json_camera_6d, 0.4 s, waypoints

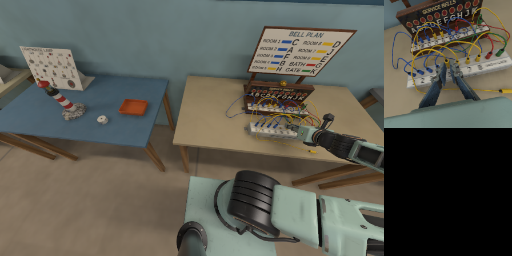R 530 -10 690, 8 -25 97, 99 10 -6, 13. Base. Camera 686, 0 -55 -84
{"arm": {"position": [0.530, -0.010, 0.690], "rotation": [0.079, -0.964, -0.254, 0.994, 0.097, -0.059], "gripper": 0.013}, "base": [0.000, 0.000, 0.000]}

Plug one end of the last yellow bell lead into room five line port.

{"arm": {"position": [0.532, -0.018, 0.714], "rotation": [0.078, -0.966, -0.248, 0.993, 0.096, -0.063], "gripper": 0.000}, "base": [0.000, -0.001, 0.000]}
